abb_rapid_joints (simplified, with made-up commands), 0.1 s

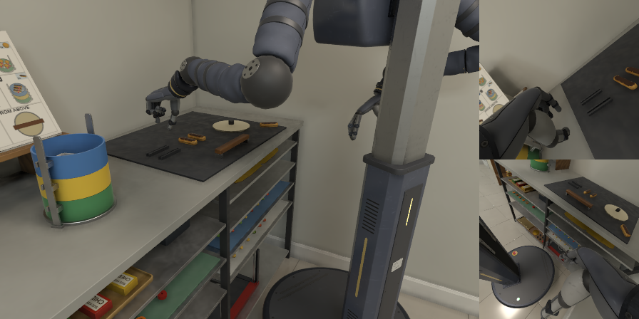R joints -52 30 1 130 49 -63 -34, 118 -201 879, -38 7 -92, 63 74 -21, 96, tips 15 -12 123, 21 106 124, 4 106 125, -13 107 122, -28 104 102. L joints -37 34 20 122 11 -46 39, 374 449 960, 22 7 -97, -89 -39 -23, 21, tips 15 -22 124, 16 -72 125, 6 -43 74, -9 -40 66, -21 -39 60. Torso joints 868. Base. Camera -576 800 1253, 77 -51 -39, -55 -84 0
T_ROB_R: MoveAbsJ [-52.1,29.9,0.7,129.5,49.4,-62.9,-33.7], v10, fine, tool0;
T_ROB_R: g_MoveTo 96.0;
T_ROB_R: Set_thumb [15.0,-12.1,123.1];
T_ROB_R: Set_index [21.1,105.7,124.2];
T_ROB_R: Set_middle [4.0,106.4,125.3];
T_ROB_R: Set_ring [-12.5,106.8,121.6];
T_ROB_R: Set_little [-28.2,104.4,102.2];
T_ROB_L: MoveAbsJ [-37.3,34.1,19.6,122.1,10.5,-45.6,38.9], v10, fine, tool0;
T_ROB_L: g_MoveTo 21.1;
T_ROB_L: Set_thumb [15.0,-21.5,124.2];
T_ROB_L: Set_index [15.5,-71.7,125.0];
T_ROB_L: Set_middle [6.1,-43.5,74.1];
T_ROB_L: Set_ring [-9.5,-40.1,65.9];
T_ROB_L: Set_little [-21.4,-39.0,59.6];
Set_torso [868.1];
Set_base [0.0,0.0,0.0];

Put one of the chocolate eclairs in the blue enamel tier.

T_ROB_R: Set_thumb [14.9,-12.0,123.1];
T_ROB_R: Set_index [21.1,105.6,124.3];
T_ROB_R: Set_middle [3.9,106.3,125.3];
T_ROB_R: Set_ring [-12.6,106.7,121.6];
T_ROB_R: Set_little [-28.2,104.3,102.2];
T_ROB_L: MoveAbsJ [-35.7,41.2,14.4,119.6,17.1,-41.6,35.0], v300, fine, tool0;
T_ROB_L: g_MoveTo 21.6;
T_ROB_L: Set_thumb [15.2,-21.4,124.2];
T_ROB_L: Set_index [15.4,-71.8,125.0];
T_ROB_L: Set_middle [6.0,-43.9,74.7];
T_ROB_L: Set_ring [-9.0,-40.2,66.0];
T_ROB_L: Set_little [-21.4,-39.0,60.1];
Set_base [0.0,0.1,0.0];
